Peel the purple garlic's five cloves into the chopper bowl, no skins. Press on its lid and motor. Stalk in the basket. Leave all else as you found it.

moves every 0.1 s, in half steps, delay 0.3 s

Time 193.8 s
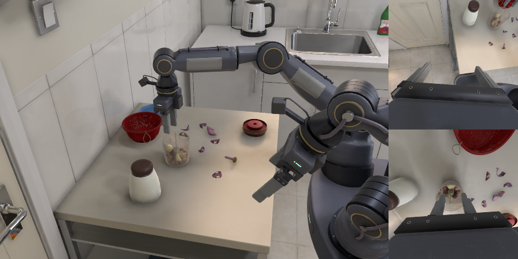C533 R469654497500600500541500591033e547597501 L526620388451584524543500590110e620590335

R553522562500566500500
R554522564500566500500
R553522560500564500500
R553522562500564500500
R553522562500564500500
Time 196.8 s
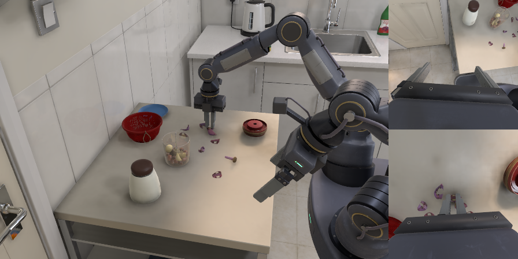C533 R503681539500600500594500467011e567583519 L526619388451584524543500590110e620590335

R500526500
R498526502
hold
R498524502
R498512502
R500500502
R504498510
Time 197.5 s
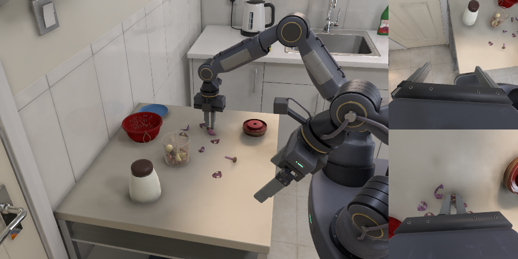C533 R503681539500600500595500467011e566583519 L526619387451584524543500590110e620590335

R507498519
R510500523
R510502523
R510502525
R510496525500500500534
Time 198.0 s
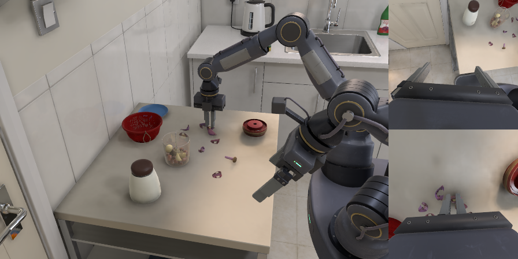C533 R503681541500600500595499467011e567583519 L526619388451584524543500590110e620590335

R507486517
R503474506
R497468482
R490466465
R493478471
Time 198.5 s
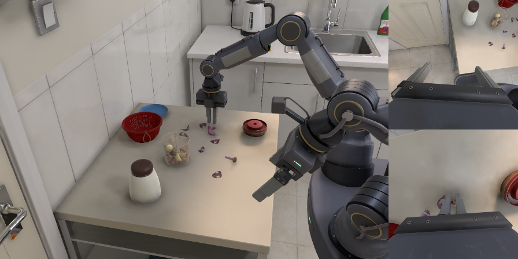C533 R505680547500600500594500467011e568583522 L526619388451584524543500590110e620590335

R498492488
R502498498
hold
hold
hold
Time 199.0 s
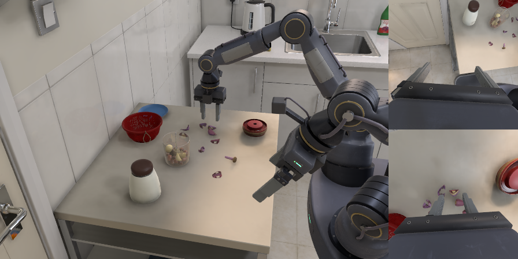C533 R503674542500600500594500467045e570581519 L526620388451584524543500590110e620590335

hold
R502500498
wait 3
R504504499501486504497
R504512497501472508496
R505514495502466510500
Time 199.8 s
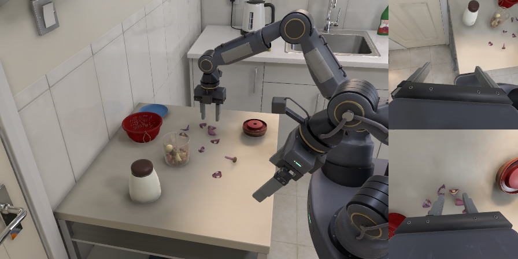C533 R503674541500600500595499467045e570581519 L526619388451584524543500590110e620590335

R505514495502464510500
R506514497501466508497
R504516497501470506500
R504526497499480504497
R504534497
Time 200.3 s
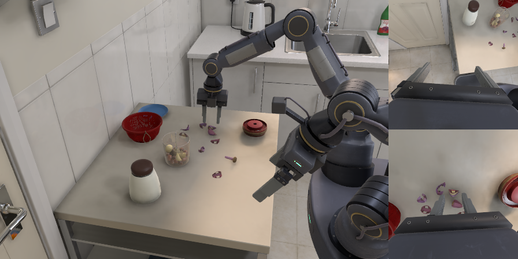C533 R504677540494600500599506491041e573579521 L526619388451584524543500590110e620590335

R502524498
R502506500
hold
R502498500500500502497
R502498500
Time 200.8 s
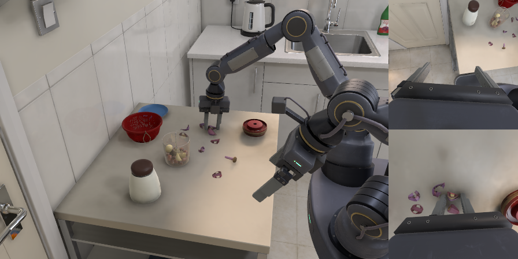C533 R504684540491600499599509506035e572581523 L526620388451584524543500590110e620590335

R502498500500500500497
hold
R502498500500500500497
hold
hold
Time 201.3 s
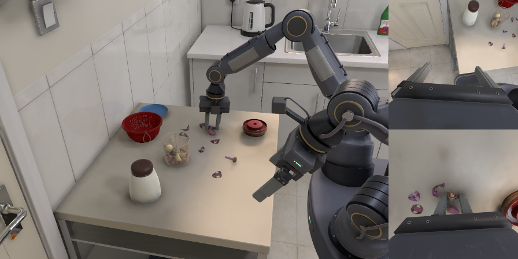C533 R504684540490600499599510506029e572581523 L526620388451584524543500590110e620590335

hold
hold
R502500502500500500496
R502500502500500500509
hold
R502498500
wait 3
R502498500500500500510
R502498500500500500507
hold
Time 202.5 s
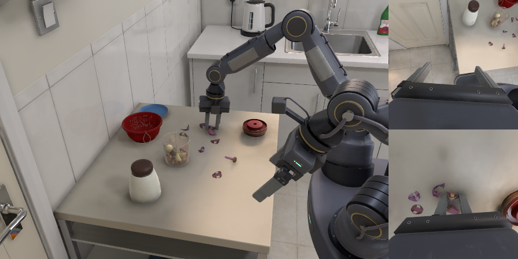C533 R504684540491600499599509506028e572581523 L526620388451584524543500590110e620590335

R502500500
R502490500500502500469
R500472500
R498468498502510498500
R497480496501522494500
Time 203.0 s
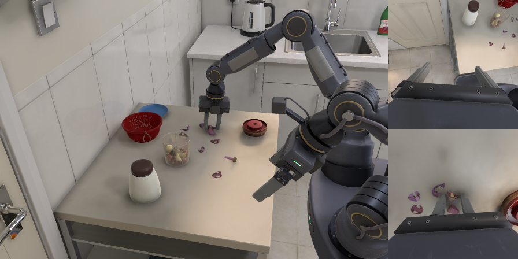C533 R504684540491600499599509506029e572581523 L526620388451584524543500590110e620590335

R497492496499530492500
R495496497499534492500
R495496497499534494500
R495496497499532494500
R497496496499524494500
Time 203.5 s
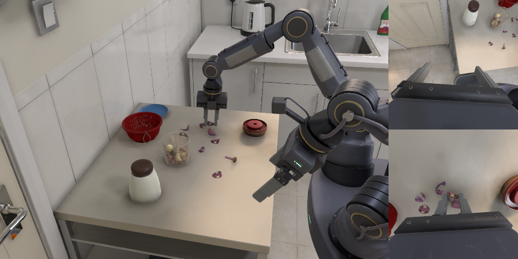C533 R503678539495600500599505488027e571580520 L526620388451584524543500590110e620590335

R500498500499512496500
R502504500
R502512500
R502518500
R502518500
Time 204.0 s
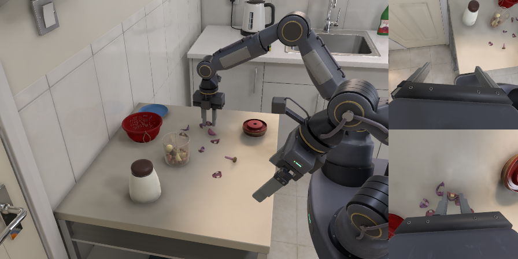C533 R502678539501600500594499467027e567582517 L526620388451584524543500590110e620590335

R502514500e497506509
R502514502
R502514502
R502514500
R502512500
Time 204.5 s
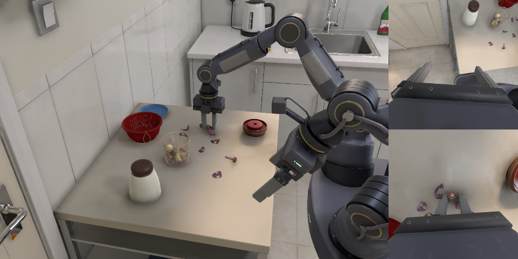C533 R502683538500600500594500467027e566583518 L526620388451584524543500590110e620590335

hold
hold
hold
hold
hold
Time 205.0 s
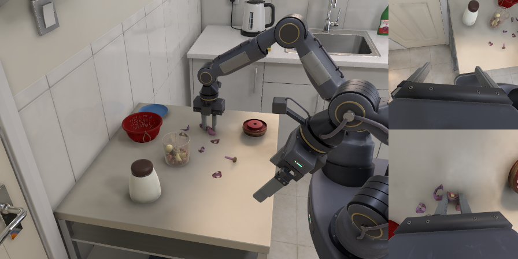C533 R502684538500600500594500467027e565584519 L526620388451584524543500590110e620590335

R505496507500500500509
R507484515500498500500
R508480523498488500500
R510486525500476500500
R512496522500468500500
R509500519500466500509
R507508515500472500500
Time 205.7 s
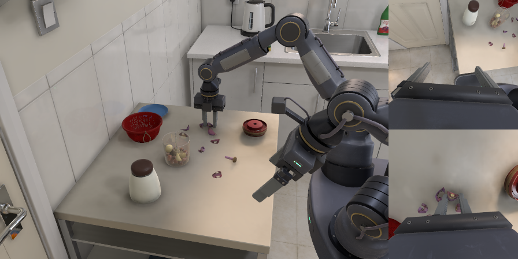C533 R503682542500600500596500473027e567583520 L526620388451584524543500590110e620590335

R504514510500482500510
R503510506500490500500
R502498502
R502474500
R502454500500504500497
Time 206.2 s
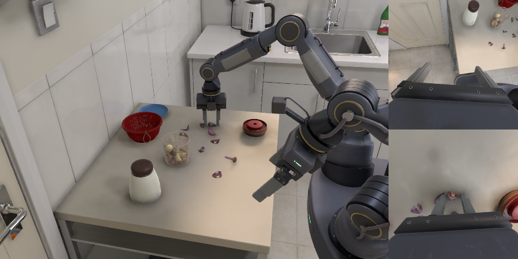C533 R505684546501600500600499497038e568584524 L526619388451584524543500590110e620590335

R502458500500516500496
R502474500500530500500
R500482500500536500500
R498482502500538500497
R498482502500536500500
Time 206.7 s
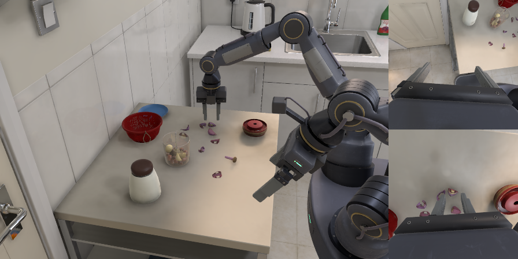C533 R505676546501600500600499490036e570582523 L526619388451584524543500590110e620590335

R498484500500532500497
R500488500500522502500
R500494500500508502497
R502498502500502500500
R502500500500500500497
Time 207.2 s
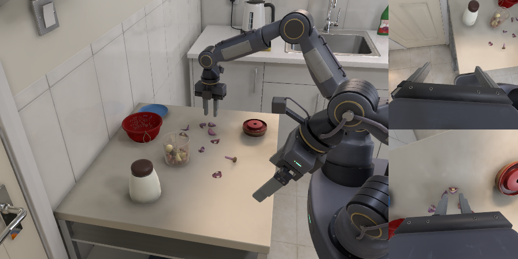C533 R504672546500600500591500459028e570581520 L526619388451584524543500590110e620590335

R502500500
R502498500500500500497
hold
R502500500500500500497
hold
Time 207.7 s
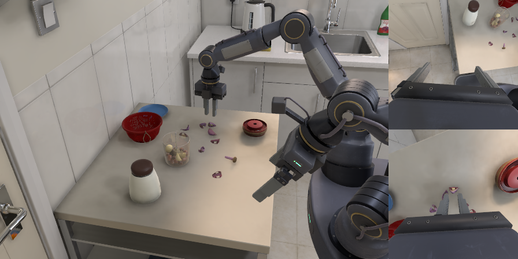C533 R504672546500600500590500457019e570581520 L526620388451584524543500590110e620590335

R502498500500500500497
hold
R502498502500500500497
hold
R502500500500500500497
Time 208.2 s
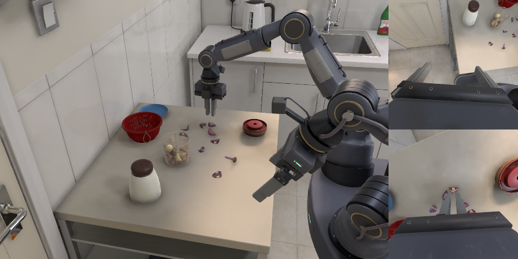C533 R504672546500600500590500457013e570581520 L526620388451584524543500590110e620590335

hold
R500508498500502500500
R495530493500510500500
R492540491500514500500
R495524495
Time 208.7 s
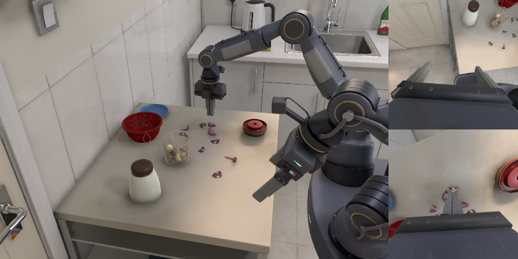C533 R504672546500600500590500457002e570581520 L526619388451584524543500590110e620590335

R500508498
R504510499
R504518499
R502518500
R500514500
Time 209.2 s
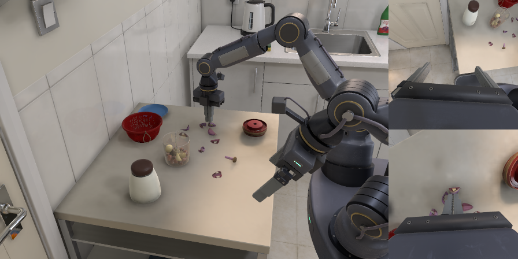C533 R502679545500600500587500451002e567583520 L526619388451584524543500590110e620590335

R500518500
R502524500
R502530500
R502534500
R502536500
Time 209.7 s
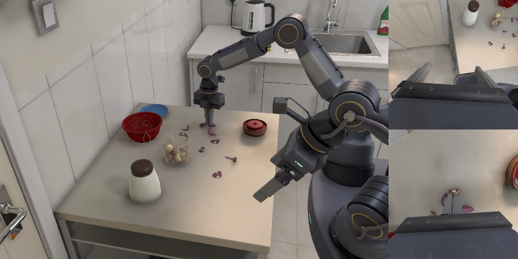C533 R502681545500600500587500451003e565584520 L526619388451584524543500590110e620590335

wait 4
R502532500
R504530499
R506528497
R508526497
R510518496
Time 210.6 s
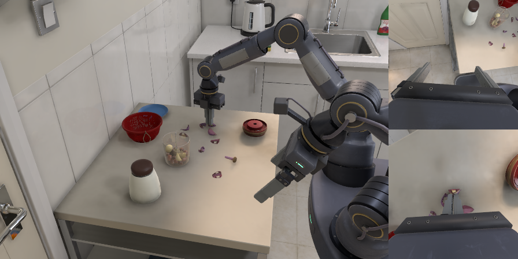C533 R502681545500600501587501451003e565584520 L526620387451584524543500590110e620590335

R510510496
R510496496
R508482499498500498540
R509468505500500500540
R512460510500500500540
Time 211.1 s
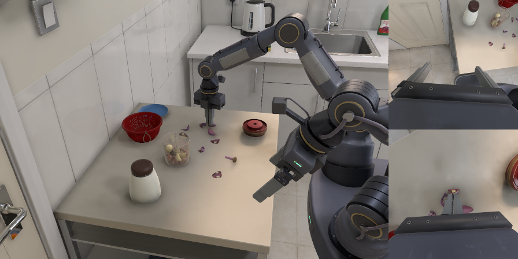C533 R503681545500600501587501451003e566584519 L526620388451584524543500590110e620590335

R510472508500500500540
R505488505500500500537
hold
hold
hold
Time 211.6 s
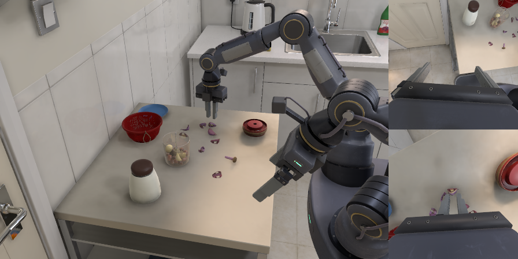C533 R505674546500600500587500451024e570581519 L526619388451584524543500590110e620590335

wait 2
R493514493500500502460
R483528487
R488520490
R497508496
R502508500
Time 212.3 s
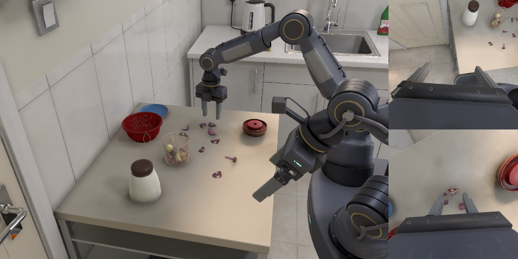C533 R504675546500600500587500451046e569581519 L526619388451584524543500590110e620590335

R502516500
R502518500
R502516500
R502516500
R502522500
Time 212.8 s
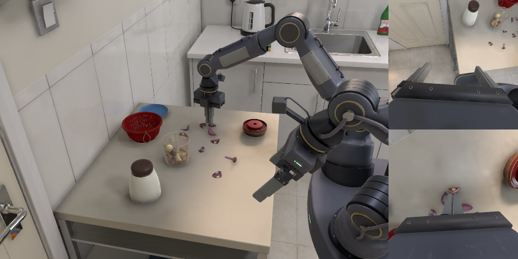C533 R502680545500600500587500451003e566583519 L526619388451584524543500590110e620590335

R504526501
R505532503498500498500
hold
hold
hold
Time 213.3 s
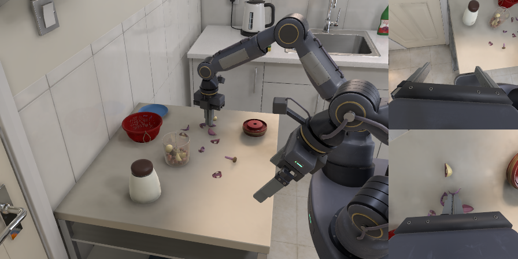C533 R502681544499600501587501451003e566584519 L526619387451584524543500590110e620590335

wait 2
R505516503
R505498503498500498540
R505480507498500500540
R508466513500500500540
R513466526500500500534
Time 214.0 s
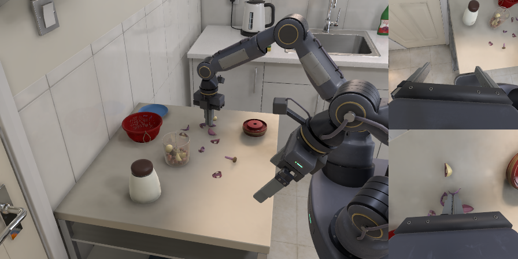C533 R502681544500600500587500451003e565584519 L526620388451584524543500590110e620590335

R519474541
R521478551
R520482547
R513488530
R506494511
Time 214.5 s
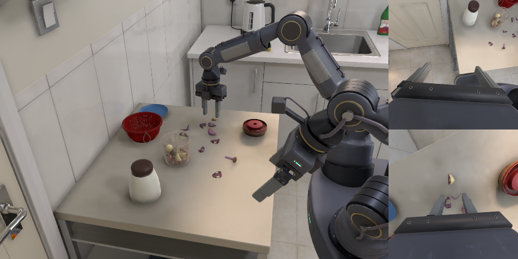C533 R505674552500600500587500451043e569582521 L526619388451584524543500590110e620590335

R502498502
hold
hold
R506502499500472500464
R508504499500446502500
R508504499500438502500
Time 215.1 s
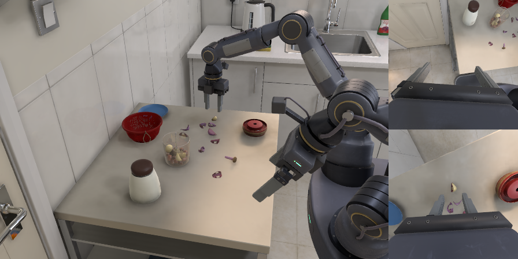C533 R507672557501600500587499451044e570582523 L526619388451584524543500590110e620590335

R506504499500436500500
R506504499500436500500
R508504501500434500500
R508504501500436500500
R506504499500438500500
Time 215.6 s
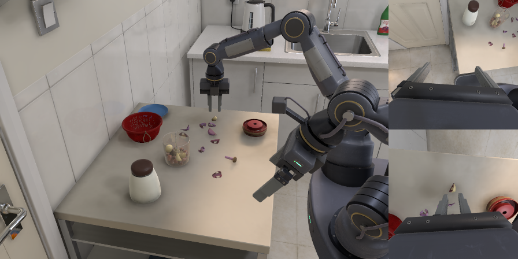C533 R508674557500600500600500499018e573582526 L526619388451584524543500590110e620590335

R506504499500438500500
R508506501500436500500
R508506499500434500500e512506520
R506508499500442500500
R504516499500464500500
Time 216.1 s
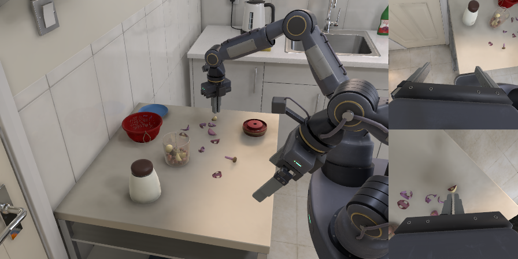C533 R510675557500600500583500556005e575583529 L526619388451584524543500590110e620590335

R504524499
R504520499500498500500
hold
hold
hold
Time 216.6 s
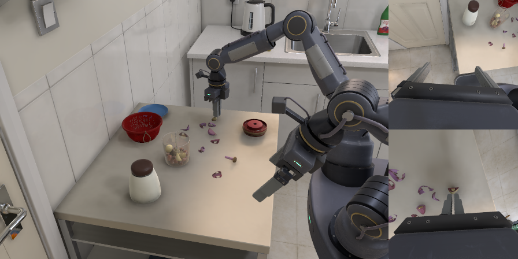C533 R511680557500600500559500581005e576584533 L526619388451584524543500590110e620590335

hold
R502502498
R499506496
R500508498
R502510500
R502512500
R502514500
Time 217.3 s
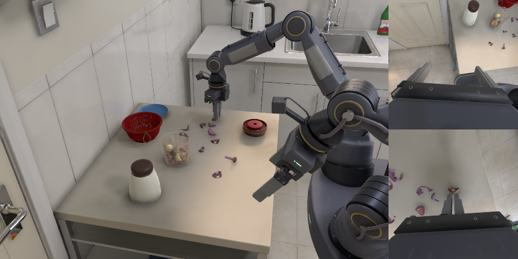C533 R511681556500600500559500581005e575585533 L526619388451584524543500590110e620590335

R502520500
R504524499
hold
hold
hold
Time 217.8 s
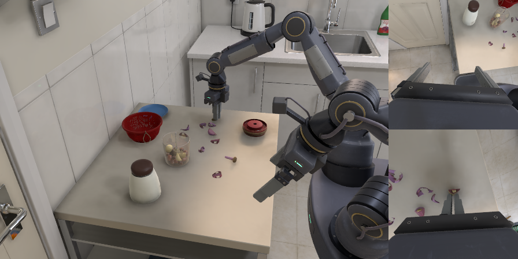C533 R510682556499600501559500581005e575585533 L526619388451584524543500590110e620590335

hold
hold
R504526499
R504528501
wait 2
R507528503
R509526507
R509518507
R510508508
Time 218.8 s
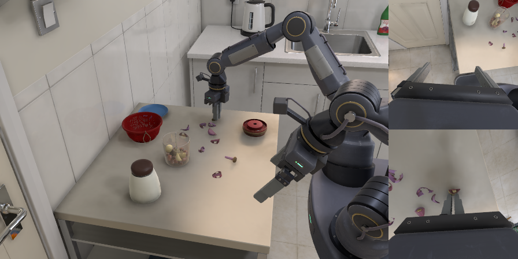C533 R510682556498600501559500581006e575585533 L526620387451584524543500590110e620590335

R507494507
R505478505500500498540
R497462509
R492456514
R493472509
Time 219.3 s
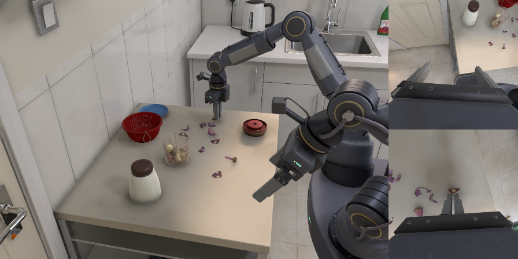C533 R511681557500600500559500581005e576585534 L526620388451584524543500590110e620590335

R498488502
R502496500
R502498500
hold
hold
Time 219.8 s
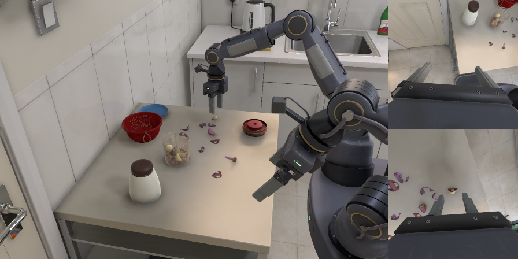C533 R510674560500600500558500581046e577584533 L526619388451584524543500590110e620590335

R502506500496484503497
R502512502492470503496
R502514502492466503500
R502514502492464503500
R502514502492464503497
R500516502492466503500
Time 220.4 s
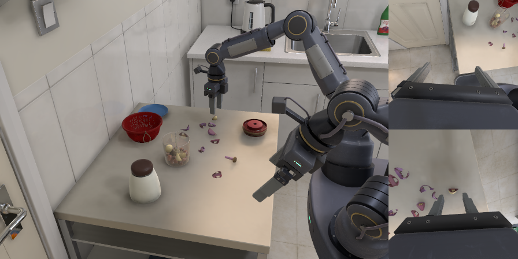C533 R510675560499600497549503587043e577585535 L526619388451584524543500590110e620590335

R500526500496480503500
R502536500498494500500
R504524499
R502508502500500500500
hold
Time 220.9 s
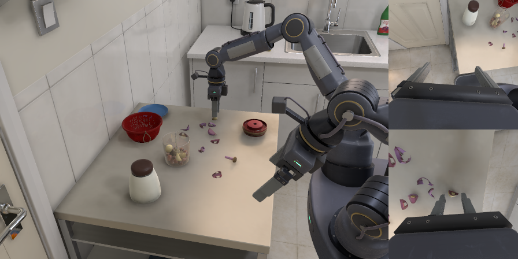C533 R509681560498600491521510597039e576589539 L526619388451584524543500590110e620590335

R502500500500500500497
hold
hold
hold
hold
R502498500500500500497
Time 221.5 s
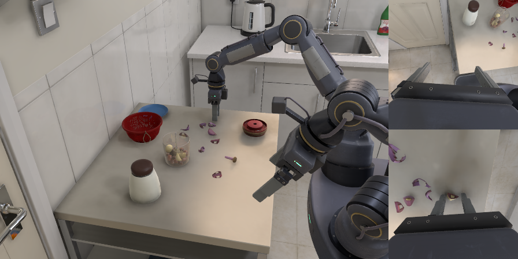C533 R509684560498600490521510597039e575590540 L526619388451584524543500590110e620590335

hold
R502498500500500502497
hold
R502498500500500500497
hold
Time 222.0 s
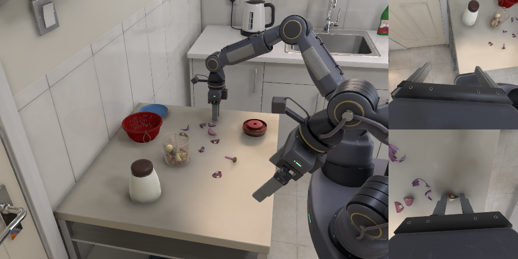C533 R509684560498600490521510597030e575590540 L526619388451584524543500590110e620590335

hold
hold
hold
R502498500500500500496
hold
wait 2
